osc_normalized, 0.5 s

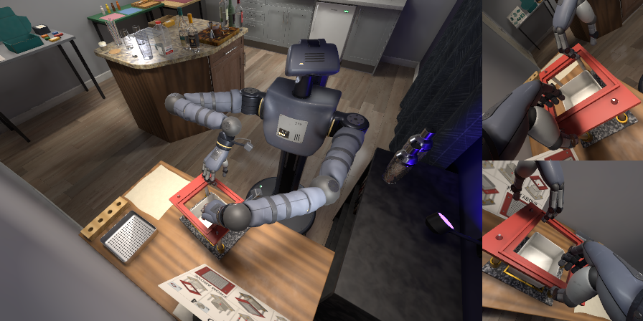R 441 -179 235, 2 3 -100, 96 -26 2, 40, tips 15 19 124, 21 74 125, 4 74 125, -13 75 122, -27 77 109. L 589 -81 235, -4 -1 -100, 27 96 -2, 68, tips 15 -5 124, 21 -88 125, 4 -89 125, -12 -89 122, -27 -90 109. Base. Camera 860 159 950, -57 -32 -75, -46 89 -2

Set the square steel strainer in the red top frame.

[0.221, -0.267, -0.001, -0.015, -0.066, 0.070, 0.48, 0.000, 0.047, 0.000, 0.000, -0.066, 0.001, 0.000, -0.053, 0.001, 0.000, -0.065, 0.000, 0.000, -0.067, 0.001, -0.009, 0.067, 0.034, -0.002, -0.013, 0.050, -0.43, 0.000, 0.000, 0.000, 0.000, 0.000, 0.000, 0.000, 0.000, 0.000, 0.000, 0.000, 0.000, 0.000, 0.000, 0.000, 0.000, 0.000, 0.000]
